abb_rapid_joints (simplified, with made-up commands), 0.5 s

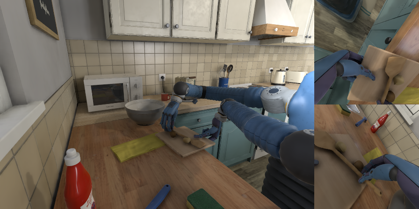R joints 62 80 -45 124 81 -66 15, 610 -418 38, 3 -1 -100, 88 47 2, 8, tips 15 35 144, 23 59 142, 5 58 142, -11 57 138. L joints 99 -8 -93 112 -123 96 107, 503 -323 9, 93 -22 -31, 30 -8 95, 10, tips 14 -30 145, 23 -55 142, 6 -55 142, -9 -34 61. Torso joints 275. Camera 961 269 416, -35 -89 -29, -93 37 -1
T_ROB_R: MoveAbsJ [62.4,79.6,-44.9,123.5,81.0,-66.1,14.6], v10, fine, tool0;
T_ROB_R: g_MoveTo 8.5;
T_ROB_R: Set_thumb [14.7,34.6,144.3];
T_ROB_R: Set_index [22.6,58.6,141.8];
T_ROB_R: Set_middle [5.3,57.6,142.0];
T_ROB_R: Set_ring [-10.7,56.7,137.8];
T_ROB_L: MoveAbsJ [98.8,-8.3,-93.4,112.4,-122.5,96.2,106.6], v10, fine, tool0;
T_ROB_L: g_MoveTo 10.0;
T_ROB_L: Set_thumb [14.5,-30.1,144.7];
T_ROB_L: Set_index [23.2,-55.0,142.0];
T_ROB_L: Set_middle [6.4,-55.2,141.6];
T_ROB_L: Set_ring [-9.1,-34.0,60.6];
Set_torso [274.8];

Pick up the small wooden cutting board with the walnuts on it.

T_ROB_R: MoveAbsJ [61.6,85.0,-43.0,127.6,78.8,-56.7,16.6], v80, fine, tool0;
T_ROB_R: g_MoveTo 0.0;
T_ROB_R: Set_thumb [14.8,48.6,142.9];
T_ROB_R: Set_index [21.7,51.4,139.2];
T_ROB_R: Set_middle [6.0,53.3,140.4];
T_ROB_R: Set_ring [-10.6,55.3,137.4];
T_ROB_L: MoveAbsJ [99.8,-10.1,-94.6,113.5,-129.1,101.8,106.7], v30, fine, tool0;
T_ROB_L: g_MoveTo 0.0;
T_ROB_L: Set_thumb [17.5,-58.5,140.7];
T_ROB_L: Set_index [21.1,-39.5,135.4];
T_ROB_L: Set_middle [5.9,-41.1,134.9];
T_ROB_L: Set_ring [-9.1,-35.9,57.9];
Set_torso [271.9];
